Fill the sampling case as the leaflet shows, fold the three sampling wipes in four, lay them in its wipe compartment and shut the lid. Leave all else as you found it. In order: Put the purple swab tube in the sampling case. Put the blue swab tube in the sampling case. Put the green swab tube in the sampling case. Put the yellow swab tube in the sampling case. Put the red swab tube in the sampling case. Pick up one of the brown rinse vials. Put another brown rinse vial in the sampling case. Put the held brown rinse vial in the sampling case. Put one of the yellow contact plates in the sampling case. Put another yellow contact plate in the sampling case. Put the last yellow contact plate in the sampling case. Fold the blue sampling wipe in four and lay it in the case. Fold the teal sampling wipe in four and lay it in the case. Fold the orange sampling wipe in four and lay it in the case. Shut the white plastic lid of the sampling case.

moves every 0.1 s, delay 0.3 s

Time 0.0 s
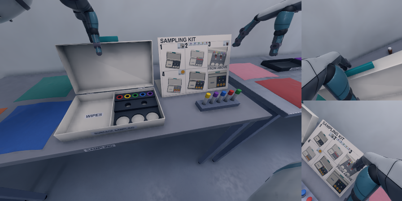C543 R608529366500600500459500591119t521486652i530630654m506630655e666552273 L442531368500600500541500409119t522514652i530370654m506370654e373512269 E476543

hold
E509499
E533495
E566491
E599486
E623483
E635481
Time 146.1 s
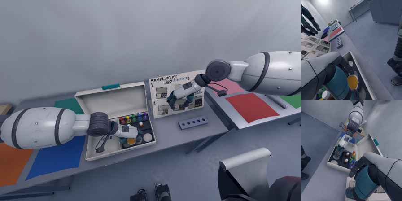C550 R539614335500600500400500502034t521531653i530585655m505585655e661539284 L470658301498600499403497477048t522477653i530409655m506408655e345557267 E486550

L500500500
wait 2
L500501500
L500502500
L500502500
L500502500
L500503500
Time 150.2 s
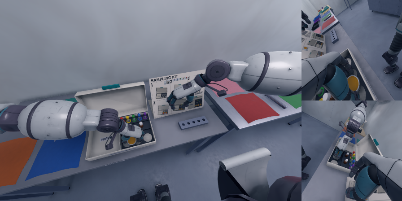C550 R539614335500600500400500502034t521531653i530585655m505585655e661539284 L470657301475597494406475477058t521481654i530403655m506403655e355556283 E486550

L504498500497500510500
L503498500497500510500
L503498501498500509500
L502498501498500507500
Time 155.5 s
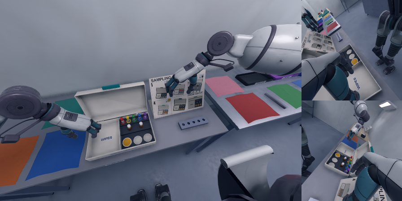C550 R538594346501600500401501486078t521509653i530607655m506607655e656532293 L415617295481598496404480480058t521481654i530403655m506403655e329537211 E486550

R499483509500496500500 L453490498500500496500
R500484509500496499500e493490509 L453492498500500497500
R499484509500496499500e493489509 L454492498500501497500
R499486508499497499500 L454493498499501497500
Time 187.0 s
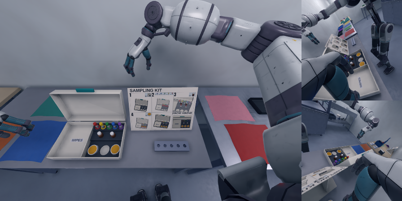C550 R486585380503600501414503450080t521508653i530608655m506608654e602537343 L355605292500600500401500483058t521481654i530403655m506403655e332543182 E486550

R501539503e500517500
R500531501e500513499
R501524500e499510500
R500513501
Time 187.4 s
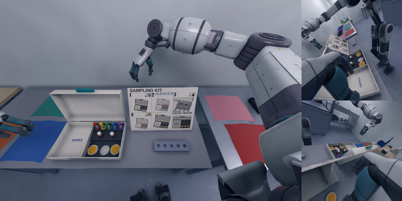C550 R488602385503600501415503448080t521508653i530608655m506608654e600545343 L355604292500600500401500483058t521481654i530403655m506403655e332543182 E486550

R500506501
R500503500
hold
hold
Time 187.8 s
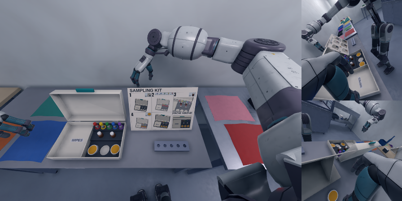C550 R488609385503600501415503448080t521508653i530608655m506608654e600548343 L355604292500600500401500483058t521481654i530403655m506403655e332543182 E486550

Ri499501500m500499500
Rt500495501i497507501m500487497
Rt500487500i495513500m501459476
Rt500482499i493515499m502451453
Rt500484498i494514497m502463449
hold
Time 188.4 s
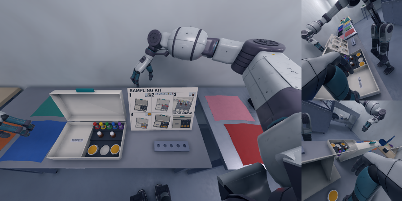C550 R488609385503600501415503448080t521502654i527615655m507591649e600548343 L355604292500600500401500483058t521481654i530403655m506403655e332543182 E486550

Rm501496487
Rm500499493
Ri500501500m500500494
hold
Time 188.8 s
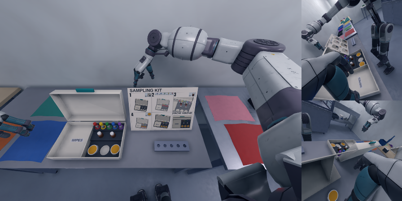C550 R488609385503600501415503448085t521487652i521629653m508554599e600548343 L355604292500600500401500483058t521481654i530403655m506403655e332543182 E486550

hold
hold
hold
Re500490501
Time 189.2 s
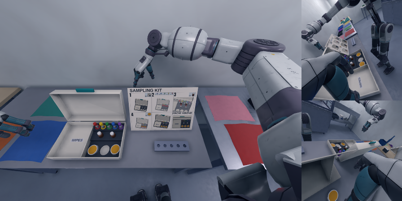C550 R488609385503600501415503448085t521486652i521630653m508555593e600548343 L355604292500600500401500483058t521481654i530403655m506403655e332543182 E486550

Re499478501
Re498473501
Re497473501
Re496474501
Re496473501
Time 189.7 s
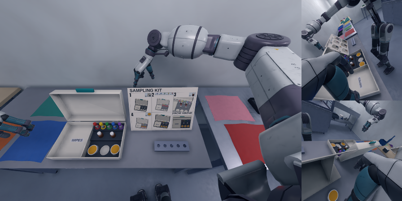C550 R488609385503600501415503448085t521486652i521630653m508555593e600541344 L355604292500600500401500483058t521481654i530403655m506403655e332543182 E486550

Re495472500
Re494474500
R501498501e493473499
Re491474499
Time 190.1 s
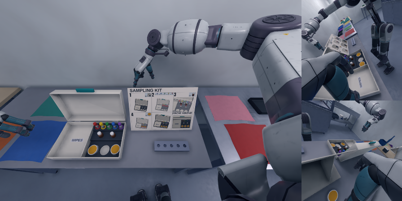C550 R488609385503600501415503448085t521486652i521630653m508555593e598529344 L355605292500600499401500483058t521481654i530403655m506403655e332543182 E486550

Re493480499
hold
hold
hold
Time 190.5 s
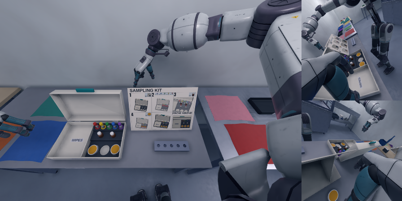C550 R488609385502600501415503448085t521486652i521630653m508555593e594519344 L355604292500600500401500483058t521481654i530403655m506403655e332543182 E486550

hold
hold
R500503500t500507501i500497501
R500506500t500511501i500494502e502510501
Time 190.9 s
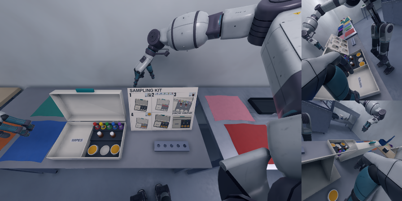C550 R488609385503600501415503448085t521486652i521630653m508555593e594518344 L355604292500600500401500483058t521481654i530403655m506403655e332543182 E486550

R500512500t500513501i500491502e503517502
R501517500t500512500i500489501e502516502
R502522500t500511500i500489500
R501524500t500506500i500490500
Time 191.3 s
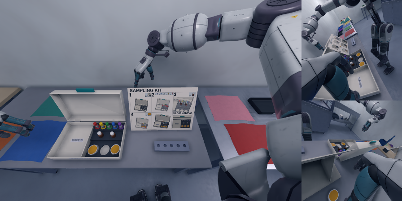C550 R488612385503600501415503448072t521497653i521624654m508555593e595522344 L355605292500600500401500483058t521481654i530403655m506403655e332543182 E486550

R501527500t500504500i500495500
R501527500t500507500m500500499e497512502
R501526500t500502500m500500501e496510502
R501526500i500497500m500500501e496512502
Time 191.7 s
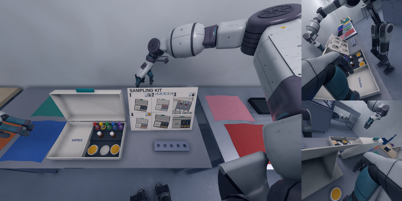C550 R489622385503600501415503448056t521506653i522611655m508555593e595529345 L355604292500600500401500483058t521481654i530403655m506403655e332543182 E486550

R501528500t500502500m500499500e497515503
R501527500t500507500i500493500m500500497e497515502
R501527500t500499500i500499500m500500499e497515502
R500524501m500500501e496513501
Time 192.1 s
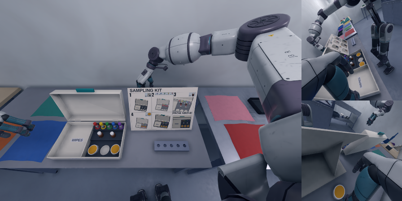C550 R489634385503600501415503448052t521509653i522609655m508554593e593535347 L355604292500600500401500483058t521481654i530403655m506403655e332543182 E486550

R501525499i500502500e496514501
R501518500m500500501e498510501
R501513500e499507501
R500509500e499505500
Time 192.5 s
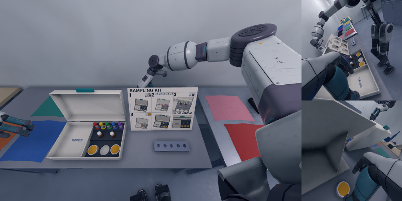C550 R489645385503600501415503448051t521509653i522607655m508554593e591541347 L355604292500600500401500483058t521481654i530403655m506403655e332543182 E486550

hold
hold
hold
hold
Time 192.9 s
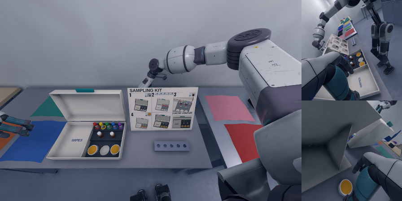C550 R489649386503600501415503448052t521509653i522607655m508554593e590543347 L355604292500600500401500483058t521481654i530403655m506403655e332543182 E486550

hold
hold
R500502500t500504500i500498500
R500504500i500496500
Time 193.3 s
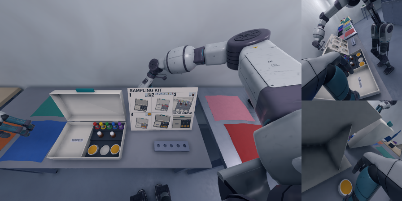C550 R489649385503600501415503448052t521509653i522607655m508554593e590543347 L355604292500600500401500483058t521481654i530403655m506403655e332543182 E486550

R499508501500500501500
R498511501t500503500m500500499
R498514501500500501500t500501500m500501500
R498515501500499501500t500502500i500498500m500500499
R499514500t500499500i500499500m500500501e496508501
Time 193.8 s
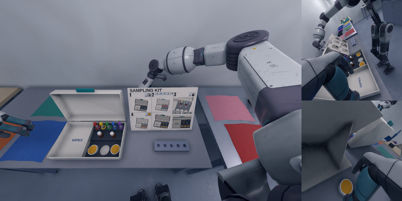C550 R489652386502600501415502448046t521512653i522604655m508554593e590546348 L355604292500600500401500483058t521481654i530403655m506403655e332543182 E486550

R500512500500500501500e497505501
R500509500t500499500i500501500
R501506500
hold
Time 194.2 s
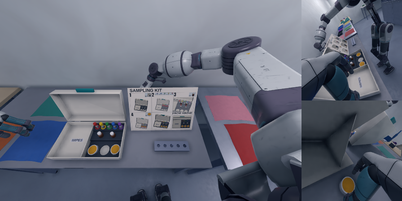C550 R488658386501600501415501447045t521513653i522603655m508554593e588550348 L355604292500600500401500483058t521481654i530403655m506403655e332543182 E486550

hold
hold
R499501500
R499502500
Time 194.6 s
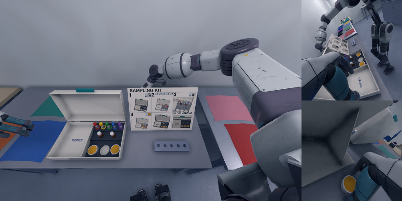C550 R489660386500600501415501447046t521513653i522603655m508554593e588551348 L355604292500600500401500483058t521481654i530403655m506403655e332543182 E486550

R500503500
R500504500
R500503500499500499500
hold
R499500500500500500500
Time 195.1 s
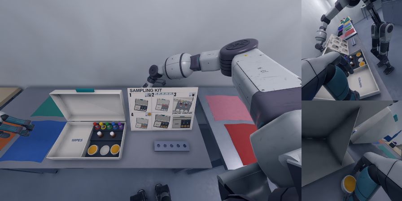C550 R488661386500600501415501447046t521513653i522603655m508554593e588552348 L355604292500600500401500483058t521481654i530403655m506403655e332543182 E486550

hold
R500500499
Rt500504500i500497500
Rt500507500i500494500
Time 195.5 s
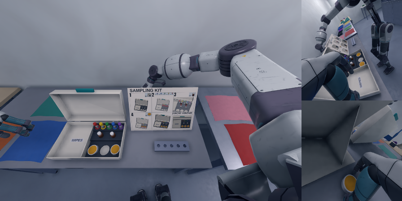C550 R488662386501600500415501447046t521513653i522603655m508554593e587552348 L355604292500600500401500483058t521481654i530403655m506403655e332543182 E486550

Rt500510500i500490500
Rt500511500i500489500
Rt500510500i501489500
Rt500498500i500498500
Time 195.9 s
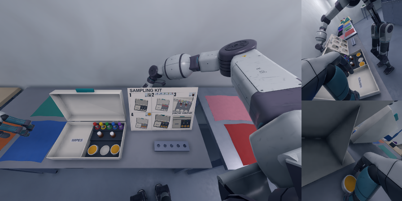C550 R488662386501600500415501447039t521517653i522599655m508554593e587552348 L355604292500600500401500483058t521481654i530403655m506403655e332543182 E486550

Rt500502499i500495499m500500498
Rt501507499i501490498m500499496
Rt501512498i501489498
Rm500500496
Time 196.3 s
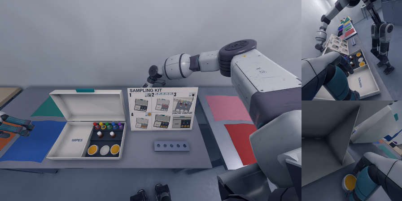C550 R488661386501600500415501447033t521521654i522594655m508554593e587552348 L355604292500600500401500483058t521481654i530403655m506403655e332543182 E486550

Rt501514498i502489498m500500496
Ri502488498m500500496
Rm500500496
Rm500500496
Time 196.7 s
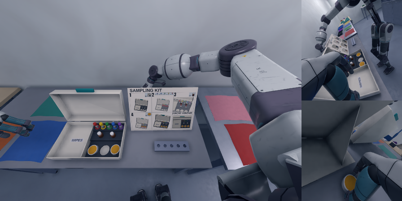C550 R488662386501600500415501447031t522522653i522592655m509554589e587552348 L355604292500600500401500483058t521481654i530403655m506403655e332543182 E486550

hold
Rt501512498m500500496
hold
hold
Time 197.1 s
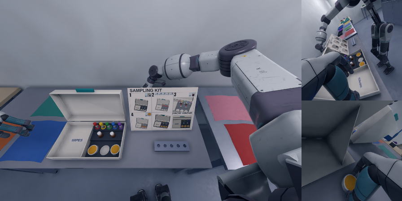C550 R488662386501600500415501447031t522522653i522592655m509554583e587552348 L355604292500600500401500483058t521481654i530403655m506403655e332543182 E486550

Rm500501498
hold
hold
R500497500
R500492500
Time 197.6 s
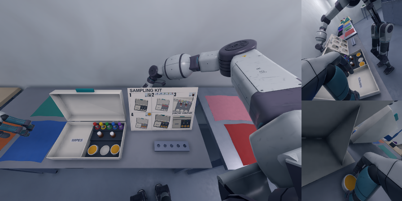C550 R488662386501600500415501447031t522522653i522592655m509555579e587552348 L355604292500600500401500483058t521481654i530403655m506403655e332543182 E486550

R500483500
R500476500e505484499
R500469500e506479499
R500465500e507479498
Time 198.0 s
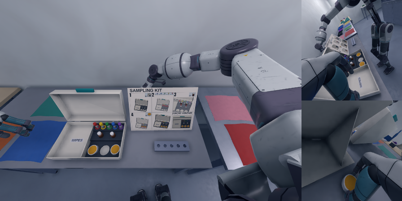C550 R488658386501600500415501447031t522522653i522592655m509555579e588550348 L355604292500600500401500483058t521481654i530403655m506403655e332543182 E486550

R501464500e508479498
R500462501e507478498
R500463500e507480497
R500461500e506480497
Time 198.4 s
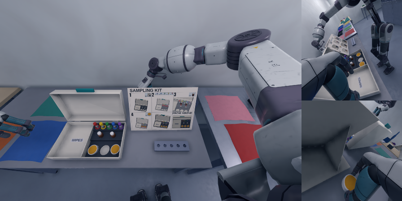C550 R488643386501600501415501447031t522522653i522592655m509555579e591541347 L355604292500600500401500483058t521481654i530403655m506403655e332543182 E486550

R500461500e506480497
R500463499e505481497
R500463501e504481496
R500461501e504480496
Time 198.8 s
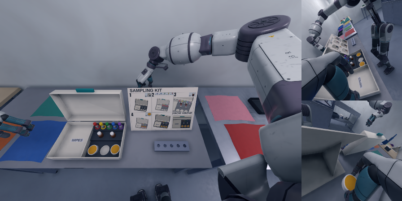C550 R488626386501600501415501447031t522522653i522592655m509555579e594532346 L355604292500600500401500483058t521481654i530403655m506403655e332543182 E486550

R500462500e504482496
R500464499e503484496
R499461501e503481495
R499462500e501482496
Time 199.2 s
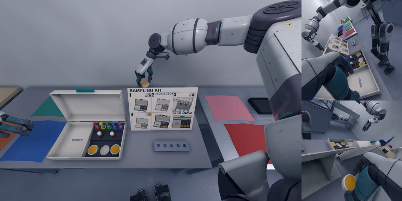C550 R489610385501600501415501447031t522522653i522592655m509555579e597524344 L355605292500600499401500483058t521481654i530403655m506403655e332543182 E486550

R498465496e502484496
R495463492e502482495
R493469484e502483495
R490475477e503485495
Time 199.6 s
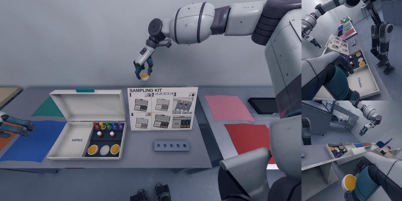C550 R488593385501600501415501447031t522522653i522592655m509555579e598516342 L355604292500600500401500483058t521481654i530403655m506403655e332543182 E486550

R487482471e502487495
R486489468e501489496
R485495467e500491497
R485501466499499500500e498494499
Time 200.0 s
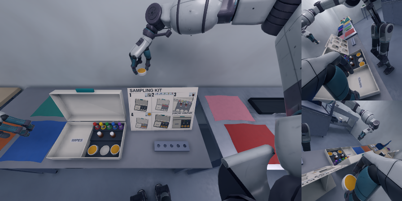C550 R484582376501600501415501447031t522522653i522592655m509555579e599509340 L355604292500600500401500483058t521481654i530403655m506403655e332543182 E486550

R484499466e498493499
R484500465e497493499
R485501465e495494500
R485498466500499501500t502512499m500501500e494491499
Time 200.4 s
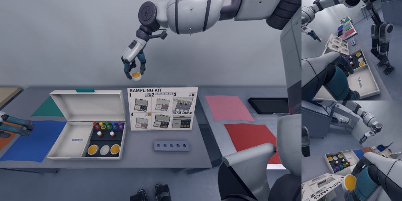C550 R477580361501600501416501447031t522522653i522592655m509555579e598505339 L355604292500600500401500483058t521481654i530403655m506403655e332543182 E486550

R485501465e492492500
R484502465e490492501
R483504467e488492502
R483507468e485494503
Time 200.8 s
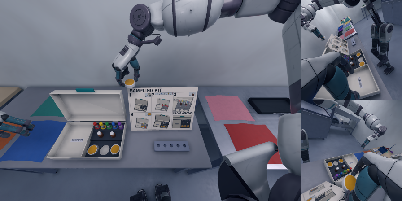C550 R470581346501600501416501446032t522522653i522592655m509556579e595501339 L355605292500600500401500483058t521481654i530403655m506403655e332543182 E486550

R482508468500499500500e483495504
R481510469e480494504
R481514470e477495505
R481515472e476493504
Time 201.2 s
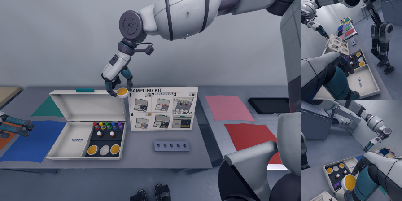C550 R462583331501600501416502445032t522522653i522592655m509556579e588497340 L355604292500600500401500483058t521481654i530403655m506403655e332543182 E486550

R481519474e474495505
R481519475e472497505
R481522476e470498505
R481523477e468498504
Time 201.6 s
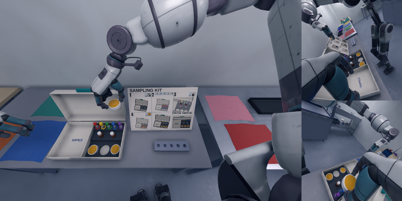C550 R453590319502600501416502445032t522522653i522592655m509556579e577494342 L355604292500600500401500483058t521481654i530403655m506403655e332543182 E486550

R480522477e466497503
R481523477e464497502
R481523478e462496500
R480522479e459494497
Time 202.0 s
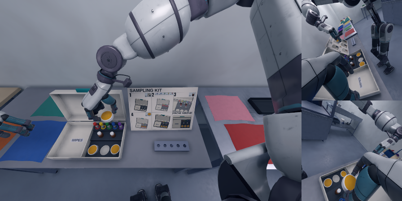C550 R445600309502600500416502445032t522522653i522592655m509556579e562493344 L355604292500600500401500483058t521481654i530403655m506403655e332543182 E486550

R481524479e460499498
R483526479e464509501
R484528481e468516503
R486530484e470519503
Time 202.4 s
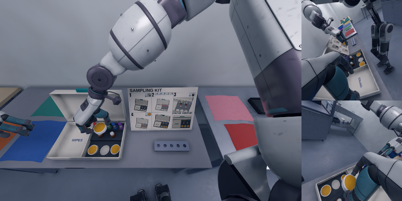C550 R436611299502600500416502445032t522522653i522592655m509556579e544492343 L355604292500600500401500483058t521481654i530403655m506403655e332543182 E486550

R489533487e474522504
R492535490e480527506
R495536494e487533508
R497537497500499501500e495541510
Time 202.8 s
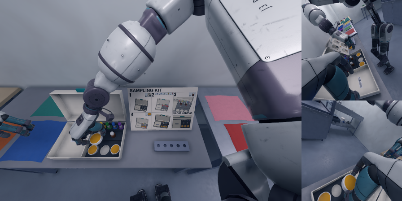C550 R430624292502600500416502445032t523522653i522592655m509556579e531501345 L355605292500600500401500483058t521481654i530403655m506403655e332543182 E486550

R499537499e503550512
R500535500e510555512
R500532499e512553509
R499526501e511544506
